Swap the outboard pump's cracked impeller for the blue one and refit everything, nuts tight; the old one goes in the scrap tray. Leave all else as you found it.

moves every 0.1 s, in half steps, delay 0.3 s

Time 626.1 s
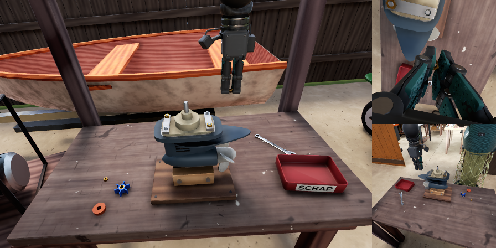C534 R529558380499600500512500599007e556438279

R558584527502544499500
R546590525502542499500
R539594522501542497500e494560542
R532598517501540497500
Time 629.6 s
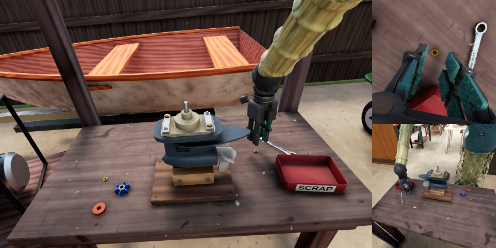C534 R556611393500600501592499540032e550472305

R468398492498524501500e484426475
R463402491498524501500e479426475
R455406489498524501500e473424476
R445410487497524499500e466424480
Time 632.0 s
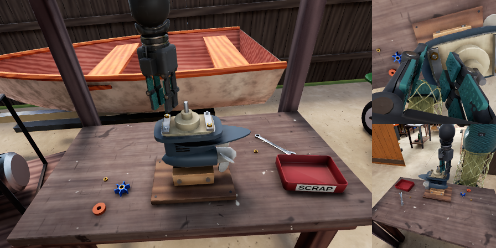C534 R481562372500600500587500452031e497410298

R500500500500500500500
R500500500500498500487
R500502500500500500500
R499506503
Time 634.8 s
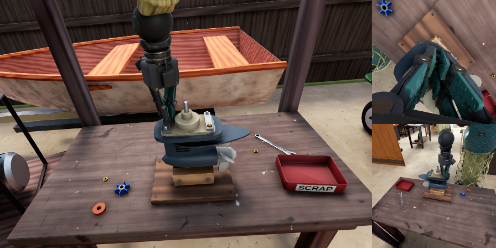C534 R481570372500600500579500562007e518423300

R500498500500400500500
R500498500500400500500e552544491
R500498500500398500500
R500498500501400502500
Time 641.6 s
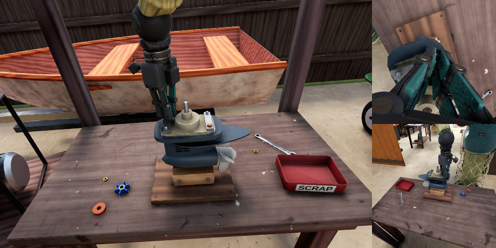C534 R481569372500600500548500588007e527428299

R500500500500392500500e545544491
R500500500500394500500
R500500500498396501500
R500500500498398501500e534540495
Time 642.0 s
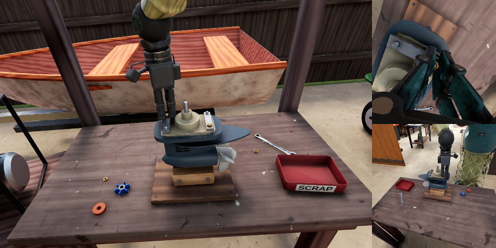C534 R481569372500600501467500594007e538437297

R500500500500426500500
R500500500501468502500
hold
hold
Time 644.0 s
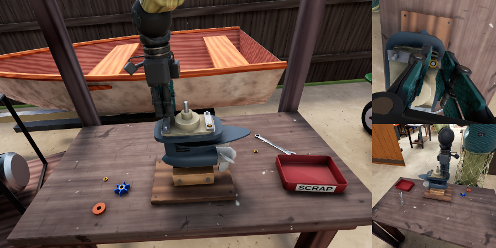C534 R481567372500600500523500597018e534432297

R498498501500610500500
R500498500500610500500
R500498500500612500500e423466511
R499500498500610500500
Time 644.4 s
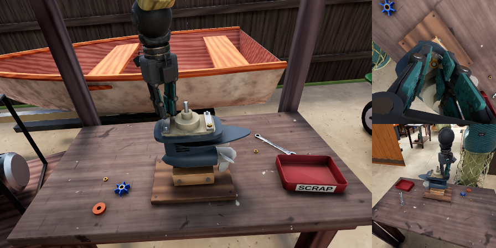C534 R480567372499600500588500548018e521423299

R499500498500610500500
R498500501498610501500
R498498501498610501500e423484511
R500500500499610498500
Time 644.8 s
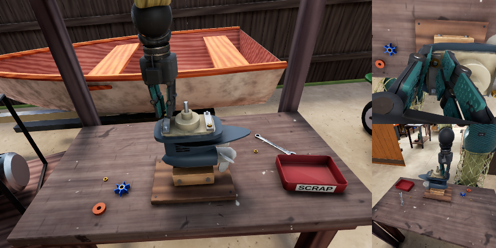C534 R481567372499600501594501467018e504416300

R499500498499608498500e421490510
R497500499500608500500
R502504499500610500500
R503508498500610500500
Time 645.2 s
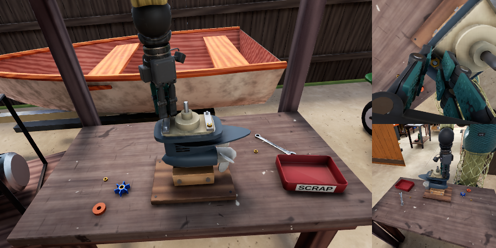C534 R481567372500600500539500408018e486411303

R502510499500610500500
R500510500500596500500e436510513
R500508500500576500481e451510511
R500504500500546500500e469506506
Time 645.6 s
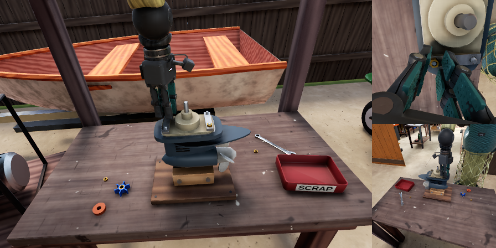C534 R481568372500600500458500409018e470411305

R500502500500518500500
hold
hold
R500500500500484500500
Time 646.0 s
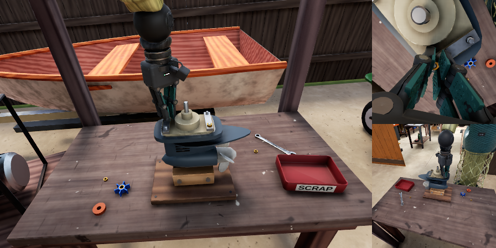C534 R481569372500600500420500440008e459413307

R500500500500460500500
R500500500500432500500
R500500500500406500500
R500500500500392500500e580496492
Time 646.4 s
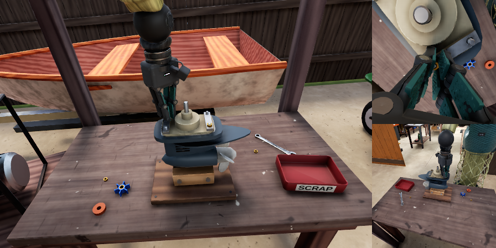C534 R481569372500600500425500434007e459413307

R500500500500390500500
R500500500501390502500
R500500500501390502500
R500500500500390500500e588512490
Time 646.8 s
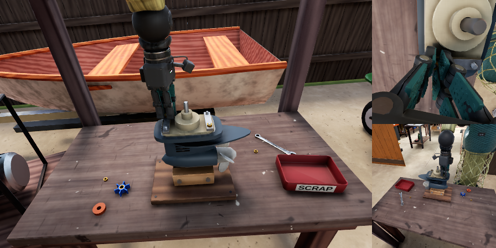C534 R481569372500600500487500401007e471412306

R500500500500390500500
R500500500499390503500
R500500500499392503500
R500500500500390500500
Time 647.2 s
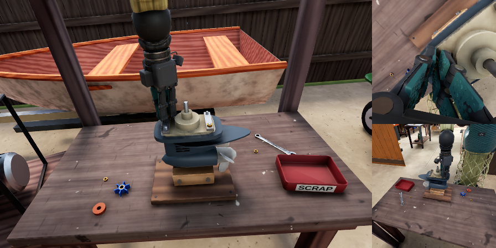C534 R481569372501600500565500424007e488413304

R500500500500390500500e584534487
R500500500498390501500
R500500500499390503500
R500500500501390502500
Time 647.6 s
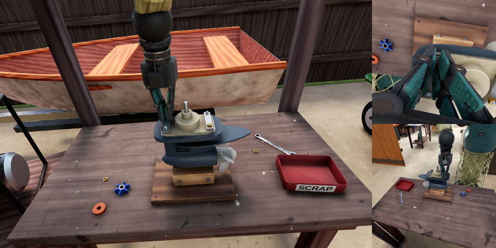C534 R481569372501600500600499497007e505417302

R500500500500390500500e574546489
R500500500500390500500
R500500500501388502500
R500500500500390500500e556544489
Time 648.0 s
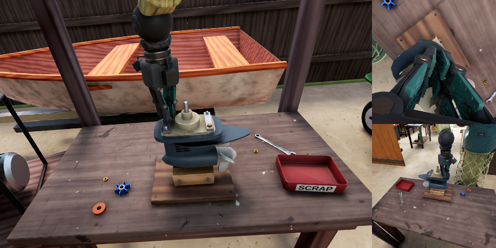C534 R481569372500600500569500572007e522425299

R500500500500390500500
R500500500500392500500
R500500500500394500500e539538492
R500500500500394500500
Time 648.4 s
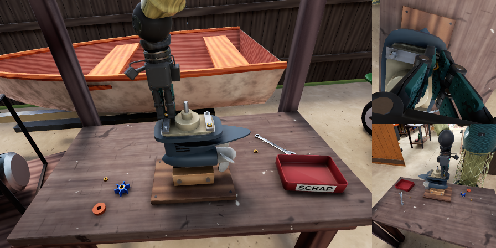C534 R481569372500600500493500600007e536435297

R500500500500394500500e533538493
R500500500500416500500
R500500500500458500500
R500500500500488500500
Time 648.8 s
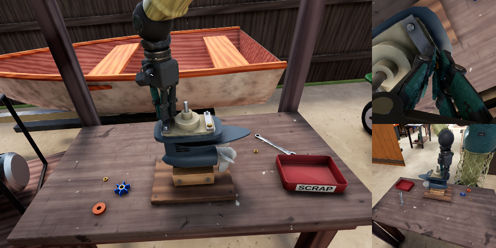C534 R481569372500600501423500563007e545444296

hold
hold
R500500500500502500511
hold
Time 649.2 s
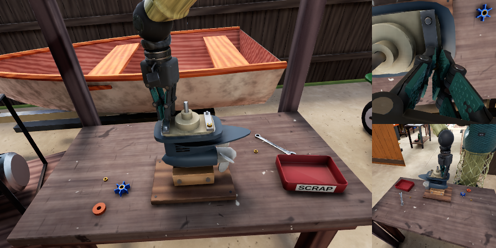C534 R481569372500600500408500538007e548448295

hold
hold
R497496499500520500500
R496492500500562500500e485478502
R496488500500594500500e474466503
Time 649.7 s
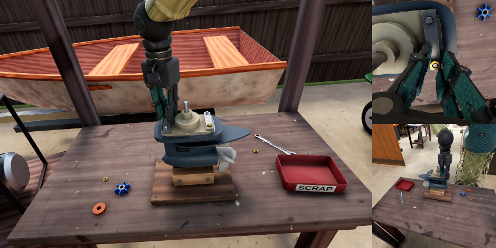C534 R481569372500600500408500539018e548448295

R497490499500604500500e468462504
R497492502500604500500e464460506
R497496499498608501500e459460509
R500498500498610501500
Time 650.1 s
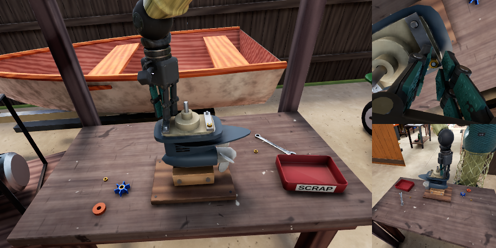C534 R481568372500600501431499572018e545443295

R500500500500610500500e452458508
R498498501499612498500
R497498499499612498500e440456511
R498498501500610500500
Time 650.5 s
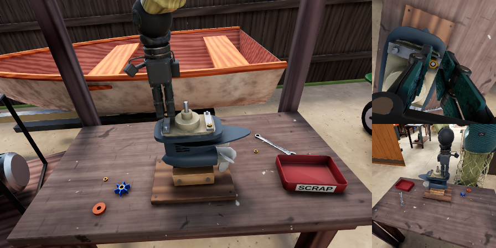C534 R481567372499600500504500600018e536434297

R500500500500610500500
R501500497500610500500
R499498498500610500500e425464510
R497498499500610500500
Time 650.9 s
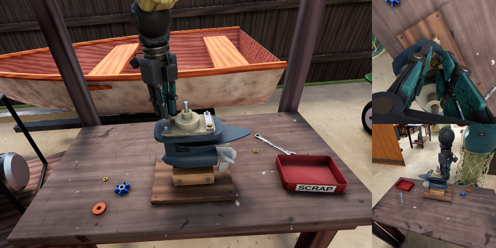C534 R480567372500600500577500563018e524425298

R500498500500610500500
R500500500498610501500e422476511
R498500501498610501500
R500500500499610498500e423484511
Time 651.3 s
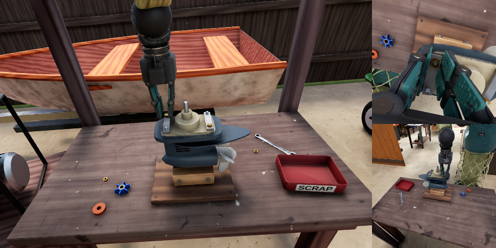C534 R480567372500600501599501485018e507416300

R500500500499610498500
R499500498500610500500
R500502500500610500500
R502506499500610500500
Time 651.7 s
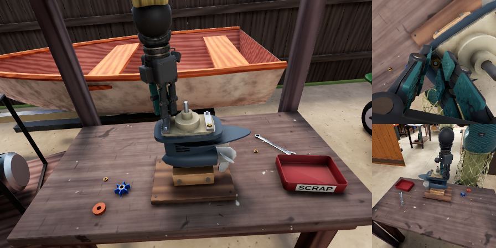C534 R480567372500600500555500417018e490412302

R502508499500608500500
R499510498500602500500e432510513
R499508498500584500500e447510511
R500506500500558500481e461508508
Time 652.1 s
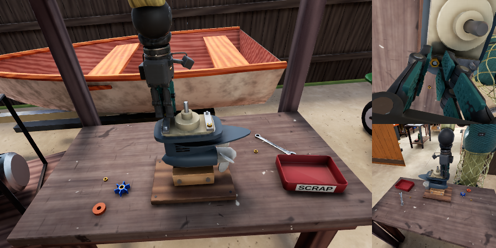C534 R481568372500600500475500403018e472411305

R500502500500528500500
hold
R500500500500500500500
R500500500500492500500
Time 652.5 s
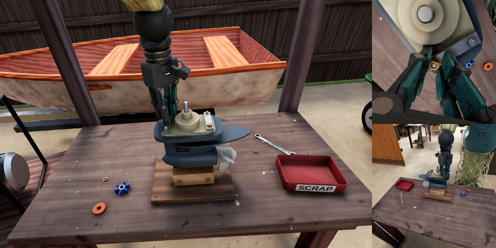C534 R481569372500600500422500437012e460413307

R500500500500470500500
R500500500500444500500
R500500500500416500500
R500500500500396500500e577494489
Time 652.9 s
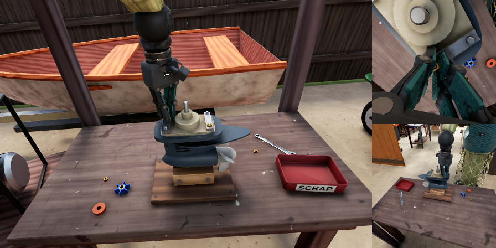C534 R481570372500600500421500438007e460413307

R500500500500390500500
R500500500500390500500
R500500500500390500500
R500500500500392500500e585508489
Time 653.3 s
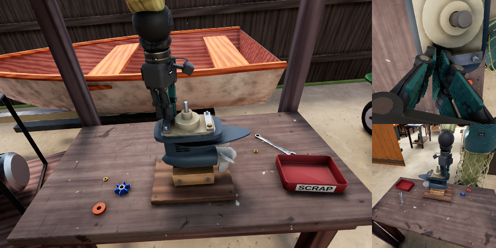C534 R481570372500600500469500405007e471412306

R500500500501390502500
R500500500501390502500
R500500500500390500500
R500500500500390500500
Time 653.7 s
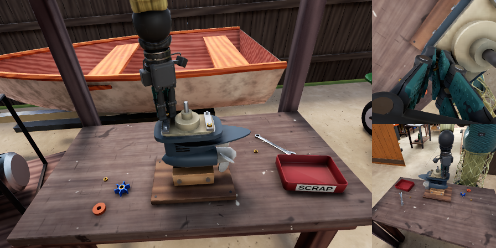C534 R481570372500600500549500413007e488413304

R500500500500392500500e589532487
R500500500500390500500
R500498500498390501500
R500498500498390501500
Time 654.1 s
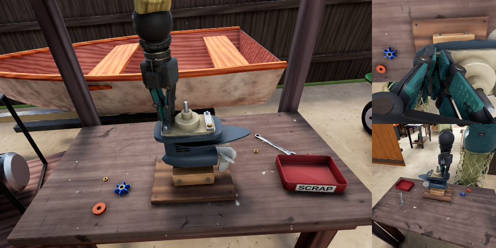C534 R481570372500600500598500478007e505417302

R500498500500390500500
R500498500501388502500e571548488
R500498500498390501500
R500498500500390500500e558548489
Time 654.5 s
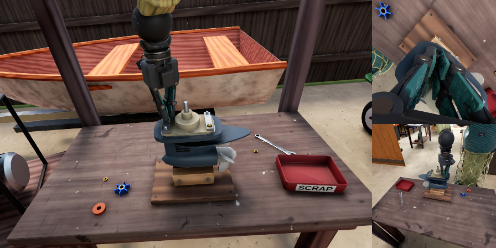C534 R481570372500600500582500558007e522425300

R500498500501390502500
R500498500500392500500
R500498500500392500500e540540494
R500498500500394500500
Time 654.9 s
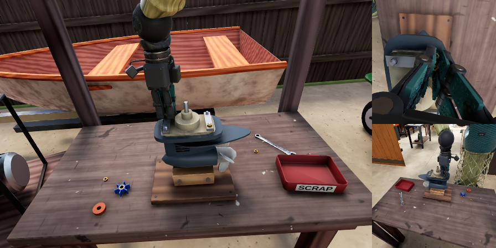C534 R481570372500600500511500599007e536435298

R500498500500394500500
R500498500500402500500e528534493
R500498500500438500500
hold
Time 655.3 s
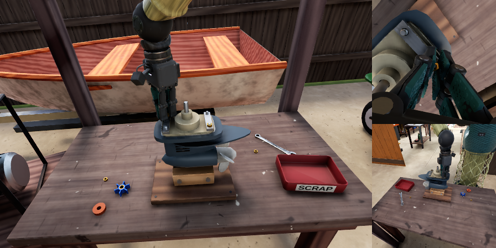C534 R481569372500600500436500577007e544444296

hold
hold
R500498500500502500511
hold
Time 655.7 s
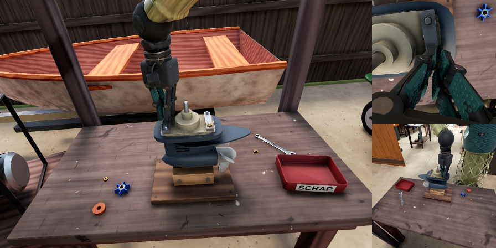C534 R481569372500600500408500539007e548448295

hold
R496500497500500500500
R497498499500524500500
R498492501500566500500
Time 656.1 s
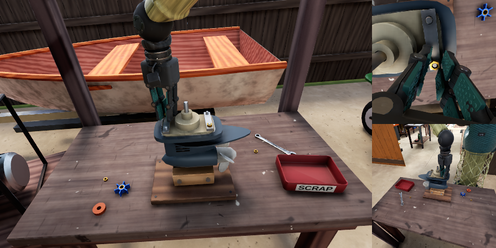C534 R481569372500600500408500539018e548448295

R496486500500596500500e474466503
R495488498500604500500e471464502
R497490502500606500500e466460505
R498496501498608501500e460458506
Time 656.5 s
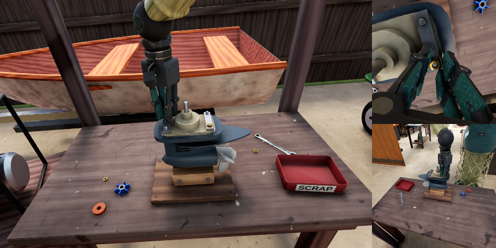C534 R481569372500600501419499559018e546445295

R498498501500610500500
R499500498500612500500e452458508
R499498498500612500500
R500500500500610500500e443458509
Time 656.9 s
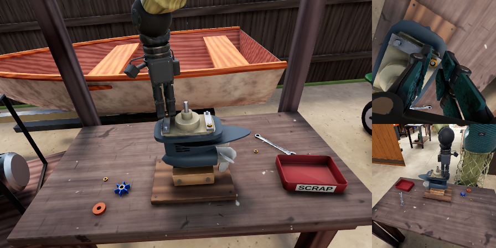C534 R481567372499600500486500599018e539437296

R500498500500610500500
R500498500498612501500
R497498499498610501500e431462511
R498500501499610498500
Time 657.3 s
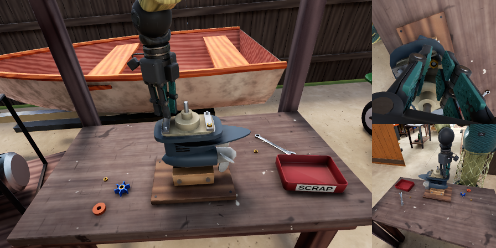C534 R480567372499600501564500577018e528427298

R500500500499610498500e422466511
R498498501500610500500
R499500498500610500500
R499500498500610500500
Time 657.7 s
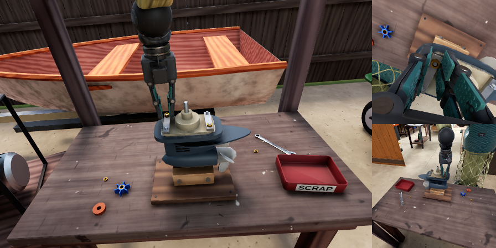C534 R480567372500600500600500504018e511419300

R498498501500610500500e423482511
R500498500500610500500
R502502499500610500500
R500504500500610500500
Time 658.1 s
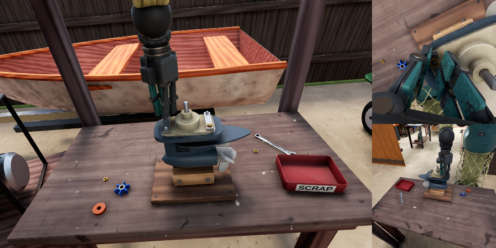C534 R480567372500600501570501428018e494413302

R499506498498610501500e426502511
R501508497500610500500
R502510499500602500500e433510515
R500508500500580500500e448510513
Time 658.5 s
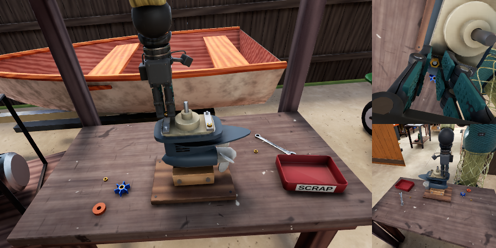C534 R481567372500600501494501400018e477411304

R500506500500554500482e464508509
R499504498500526500500
hold
hold
